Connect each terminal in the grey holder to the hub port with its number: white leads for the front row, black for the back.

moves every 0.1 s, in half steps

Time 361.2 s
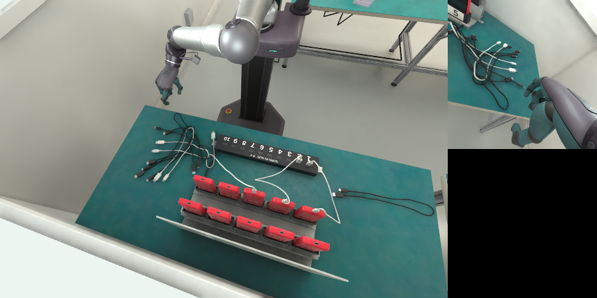C563 R435668398496600492443492418035t515512614i515581615m506543574r490540566l479539559e504584368

R570484445500538500500t502510492i502490493e656448491
R589490434502544501500t501506497i501493498e688446504
R599498426502548501500t501502499e707446523
R605504421502548501500t500501500i500496500e708442544
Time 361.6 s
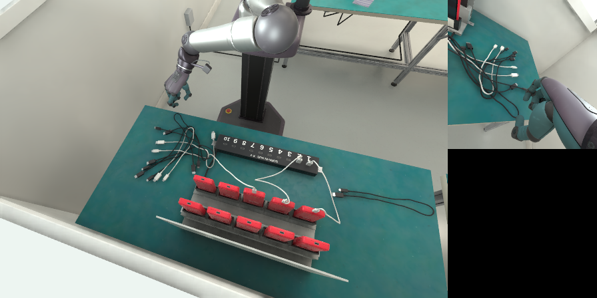C563 R446666388495600494428492432018t517523606i517568608m506543574r490540566l479539559e529576368

R608512421502550501500e697440563
R609518419502548501500t500503500i500499500e673438575
R607524422502550501500t500504500e641440579
R601530423502548501500t500502499i500497499e607448571
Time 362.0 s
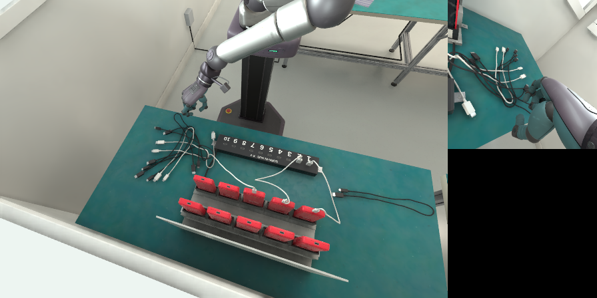C563 R462668376493600496413492452015t517525606i517567608m506543574r490540566l479539559e556567377

R590542432500546500500t500502500i500499500e574470552
R577552442500540500500t500502499i500497499e547492530
R553544462501530498500t501501500i500501500e527504515
Re514506505
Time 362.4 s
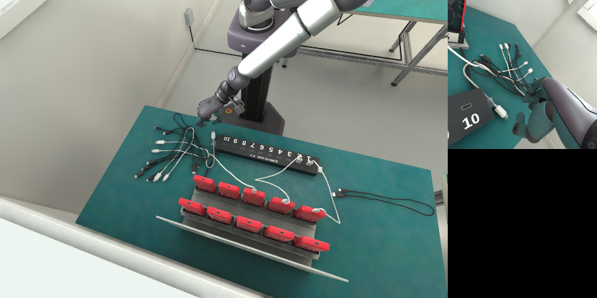C563 R475675366492600497404491472011t517528606i518565607m507543574r490540566l479539559e566564384

R512512494
hold
hold
hold
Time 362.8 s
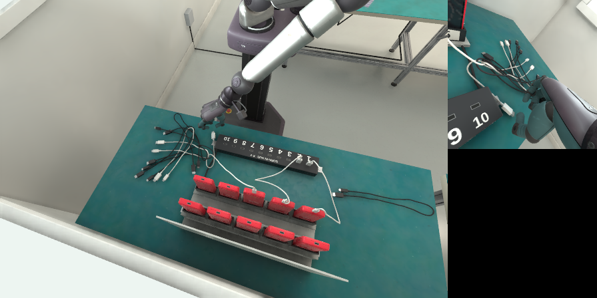C563 R476677365492600498403492476012t518527606i518566607m507543574r490540566l479539559e567564384

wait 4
R498498503
hold
hold
R499520494499500502500
R499540487
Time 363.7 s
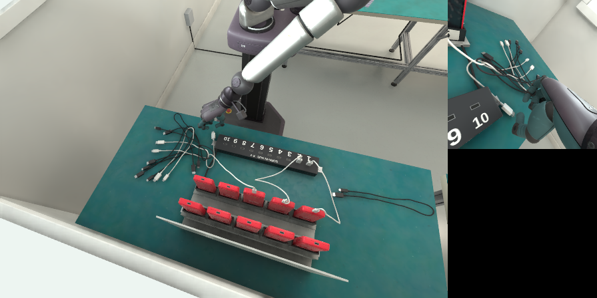C563 R476678365492600498403492476012t518527606i518566607m507543574r490540566l479539559e567564384

R500556483500500503500
R501560486
R500554490
R501544496
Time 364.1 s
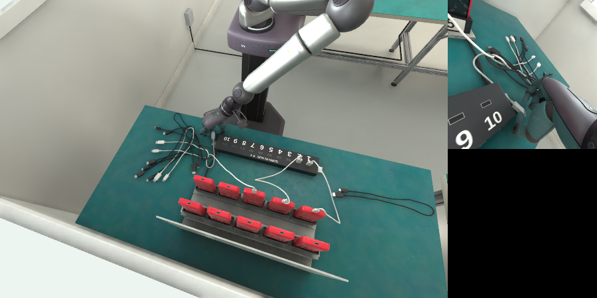C563 R476686362491600498403491476012t518527606i518566607m507543574r490540566l479539559e568574381

R500528500
hold
hold
Rt500504501i501496501
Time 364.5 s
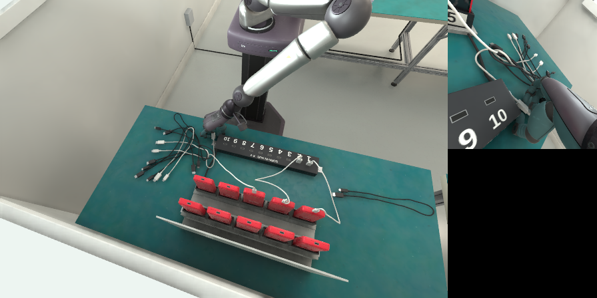C563 R476689362491600498403491476012t518528606i518566607m507543574r490540566l479539559e569578380

hold
Ri500495500
Rt500503500i500495500
Rt500503500i500495500
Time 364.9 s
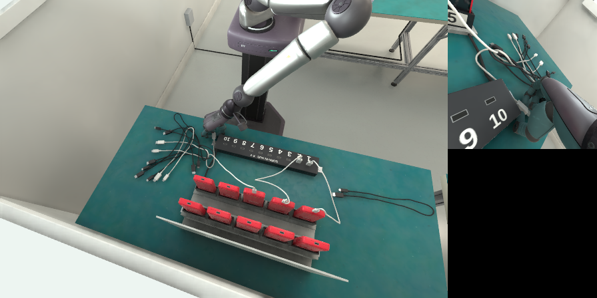C563 R476689362491600498403491476006t518530607i518561608m507543574r490540566l479539559e569578380

Rt500499499i500499499
Rt500501499i500497498m500500498r500500499l500500499
R499502502t500503498i501497497m500500497r500500497l501500497
Ri501496498m500500497
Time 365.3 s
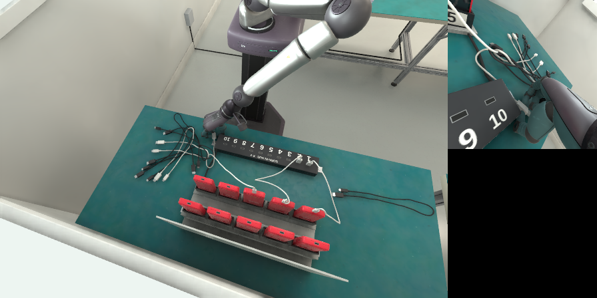C563 R476689362491600498403491476005t518531606i518560607m507543572r490540564l479539557e569578380

Rt500503499m500500497r500500497
Rm500500497r500500497l500500498
Rm500500497l500500498
Rm500500497r500500497l500500498
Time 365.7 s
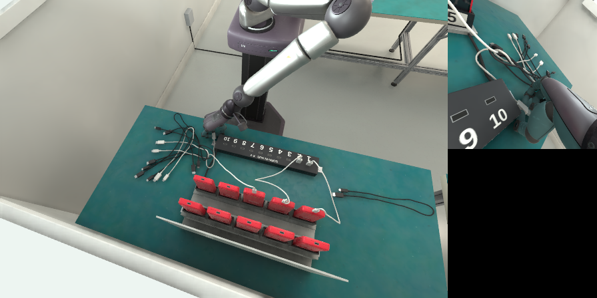C563 R476689362491600498403491476005t518532606i518560607m507543568r490540561l479539555e569578380

hold
Rm500501498r500501498l500501498
hold
R498500503
R494498508500498500500m500500499r500501499l500501499
R491494516502496501500
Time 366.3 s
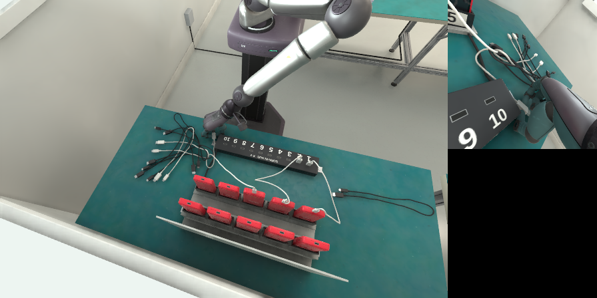C563 R476689362491600498403491475005t518532606i518560607m507544565r490541558l478541552e569578380

R484494528504494501500
R482496539506492502500
R477498548506490502500e499520494
R475500554508490503500e499528494
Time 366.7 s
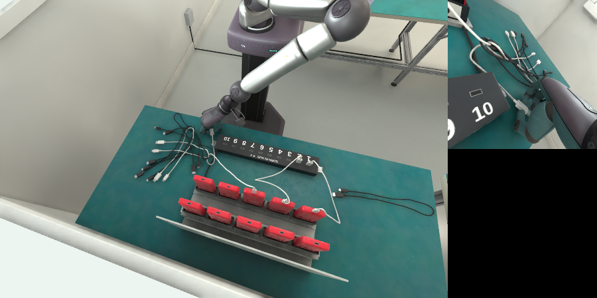C563 R474688368490600501405491471005t518532606i518560608m507544565r490542558l478541552e569580380

R476500549506490502500e499532494
R478502543506492502500e499530494
R486502529504494501500
Ri500497499
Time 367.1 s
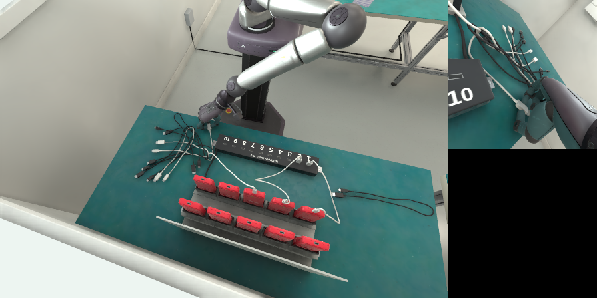C563 R471689374489599504406491467005t518532606i518560608m507544565r490542558l478541552e569584379

Rt500501500i500499500
Rt500499500i500501500
Rt500496500i500503500
Rt500494500i500505500
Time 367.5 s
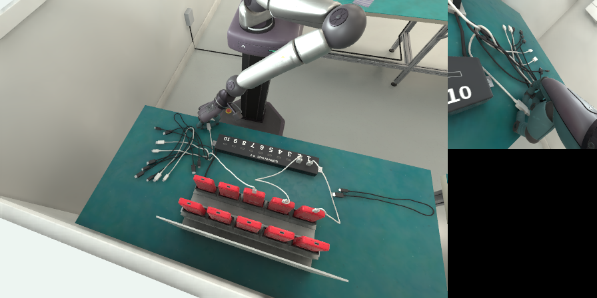C563 R471689374489599504406491466008t518530606i518563608m507544565r490542558l478541552e569585379

hold
hold
hold
R499500502502500501500
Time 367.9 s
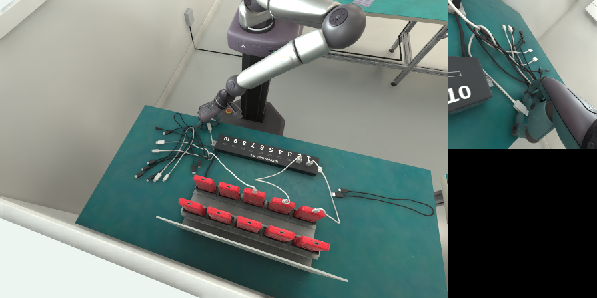C563 R470689374489599504406491466013t518527606i518566608m507544565r490542558l478541552e569585379

R501500498512502504500
R502498494526506509500t499498501
R503494490538508513500
R501492488544510515500
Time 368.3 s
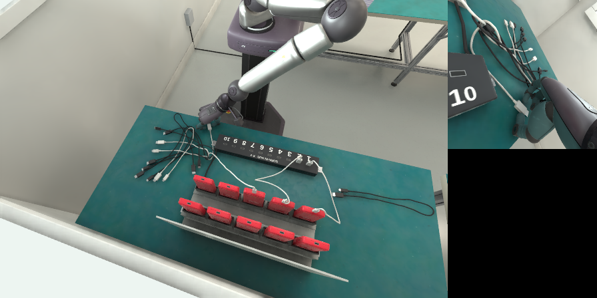C563 R471688374485598517406491468014t517526606i518566608m507544565r490542558l478541552e567580378

R501492488547510514500
R502492491547512514500
R500492493547512514500t501501500m500499503r500500502l500500502
R501494496547512514500i499501500m500500506r500498503
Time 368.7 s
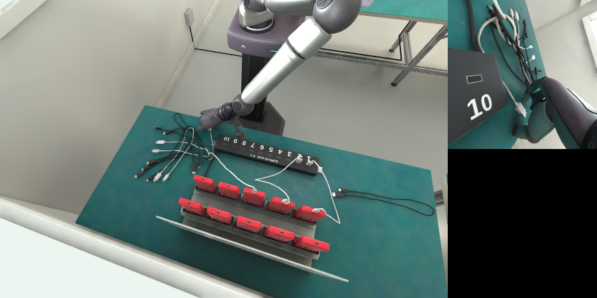C563 R471687373480589541405492471014t517526607i518566608m507543566r490541559l478541553e559572377

R500496497547510514500m500500506r500499506l501498505
R500498500545510513500m500500506
R502500501534508510500t500501500r500500504l500500503e469518482
R500500503l500500502
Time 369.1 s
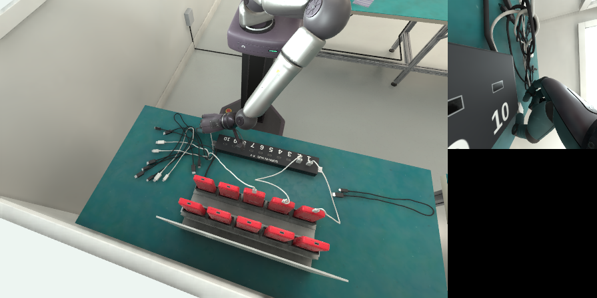C563 R471687374477577560404491474014t518526607i517567608m507543573r490540564l479540558e553573374

Rr500500502l500500502
hold
hold
hold
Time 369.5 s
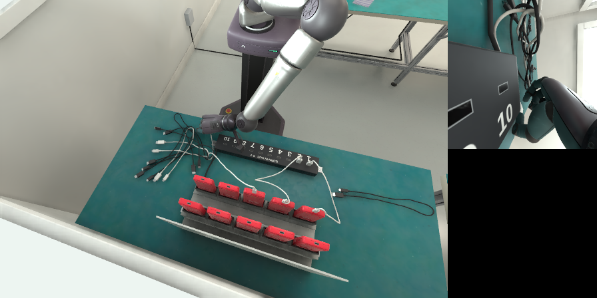C563 R471686374477575562404491475013t518527607i517567608m507543574r490540566l479539559e552574373

R503508500500504500500
R506516499498508499500t500505500i501495500
R506516499
R504512501i500495500
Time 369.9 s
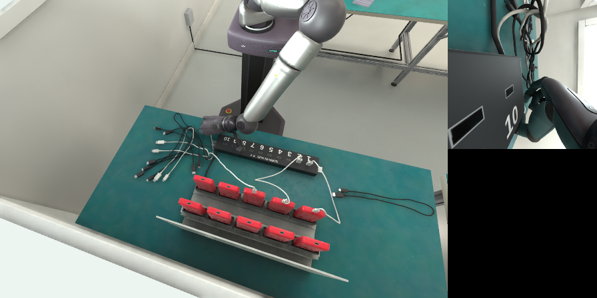C563 R472688373479575562403491478008t515530606i518563608m507543574r490540566l479539559e551575372

Ri500495500
Ri501495500
Rt503503500i501494500
Rt503504500
Rt503505500i501494500
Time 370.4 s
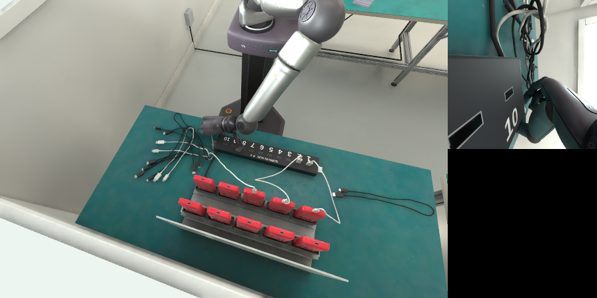C563 R472688373479575562403491478006t515531606i518561609m507543574r490540566l479539559e550575372

Rt502500500i500496499
Rt502501499i500497498
Rt502503498i501495497m500500497r500500497l500500497
Rl501500497
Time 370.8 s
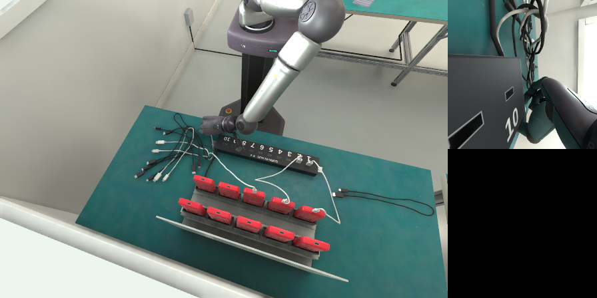C563 R472688373479575562403491478004t516533606i518561608m507543572r490540564l479539558e551575372

Rm500500497r500500497
Rm500500497r500500497l501501498
hold
Rm500500497r500500497l500500498
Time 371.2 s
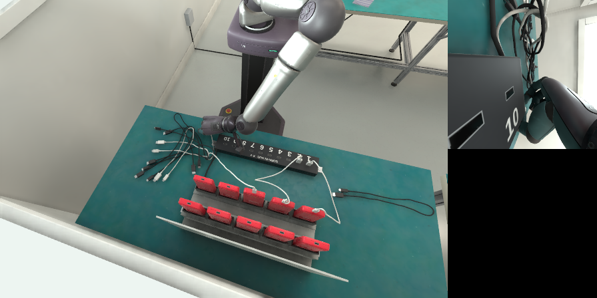C563 R472688373479575562403491478004t516533605i518561608m507543569r491540561l479540555e551575372

Rm500500497r500500497l500500498
R502504501
R502496501m500501498r499501498l500501498
R500484503
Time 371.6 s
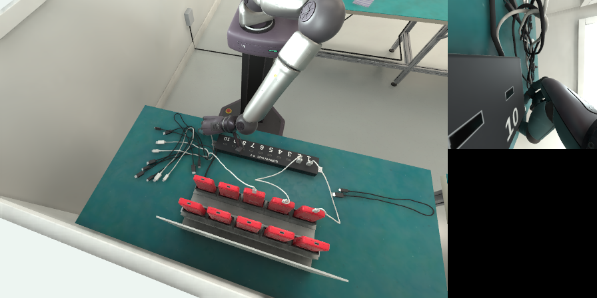C563 R472688373479575562403491478004t516533606i518560608m507544565r490541558l479541553e551575372

R500474503
R499466504t501501499r500502499
R499460502t500500499i500497499m500500501r500501501l500500501
R499460502
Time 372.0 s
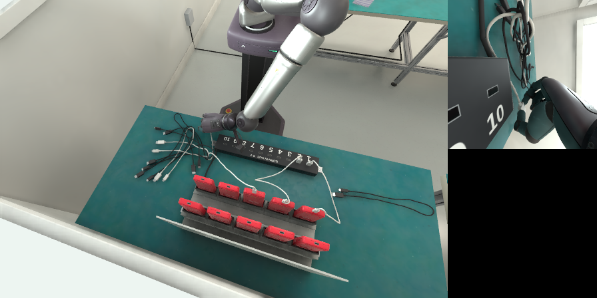C563 R472683373479575562403491478005t517532606i518560608m507544566r490542558l478541553e551571374

R499468502m500499502r500499502l500499502
hold
hold
hold
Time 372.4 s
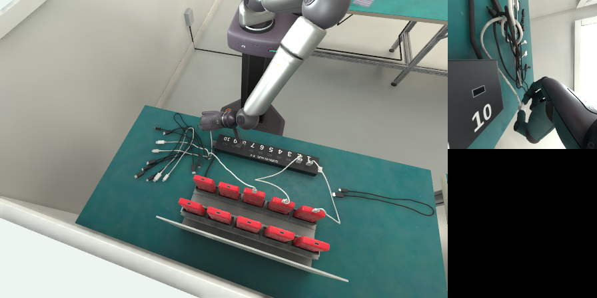C563 R472680373479575562403491478004t517532606i518560608m507543567r490541560l478540554e551568375

hold
hold
R502482494486504499500t500504499i501495498
R508466486472506497500t500506498i502493497m500501499r500501499l501501499
R511452478458508496500m500501498r500501498l501501498
